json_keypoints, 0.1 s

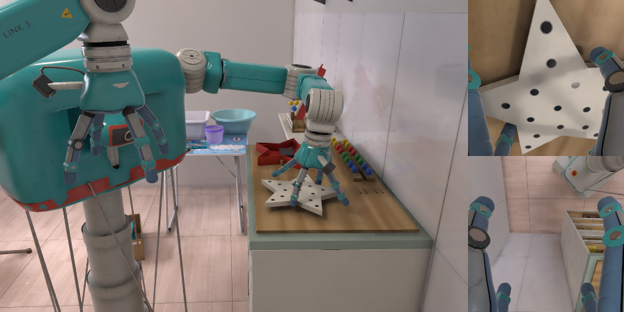R 394 -146 247, 0 0 -100, 1 100 0, 126, tips 0 -73 123, 72 0 123, 0 72 123, -72 0 123. L 413 312 37, -13 -1 -99, 11 -99 0, 113, tips 0 65 124, 95 0 110, 0 -62 124, -92 0 112. Base. Camera 845 -389 436, -65 68 -36, 73 69 -2
{"right": {"points": [394.0, -145.6, 366.6, 393.2, -218.7, 246.6, 394.4, -72.6, 246.6], "thumb": [0.0, -72.5, 123.2], "index": [72.4, 0.0, 123.3], "middle": [0.0, 72.4, 123.3], "ring": [-72.4, 0.0, 123.3]}, "left": {"points": [429.3, 313.5, 156.1, 420.8, 245.8, 37.0, 406.2, 378.3, 37.3], "thumb": [0.0, 64.7, 124.1], "index": [94.8, 0.0, 109.9], "middle": [0.0, -61.9, 124.3], "ring": [-92.3, 0.0, 112.0]}, "base": [0.0, 0.0, 0.000]}

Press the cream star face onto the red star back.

{"left": {"points": [429.3, 313.9, 154.7, 421.0, 243.8, 35.6, 405.9, 381.1, 36.0], "thumb": [0.0, 66.1, 123.1], "index": [96.7, 0.0, 108.1], "middle": [0.0, -65.3, 123.5], "ring": [-96.5, 0.0, 108.8]}}
